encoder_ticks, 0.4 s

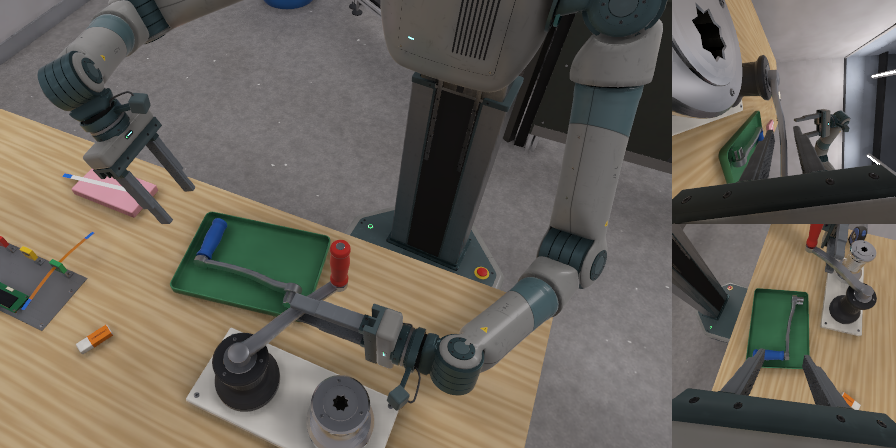R joints 45 58 -37 104 -86 95 -61, 539 -333 183, -6 43 -90, 99 15 0, 70. L joints 23 15 -23 87 -77 64 20, 602 -35 141, 9 -99 -5, 9 -4 100, 36. Torso joints 771. Camera 935 207 905, -53 -29 -80, -47 88 0
2560,2709,1624,3234,1069,3125,1350,70,2307,2218,1784,3036,1174,2776,2273,36,771

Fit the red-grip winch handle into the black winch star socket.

2560,2709,1624,3234,1069,3126,1350,70,2304,2244,1793,3046,1188,2790,2285,39,771
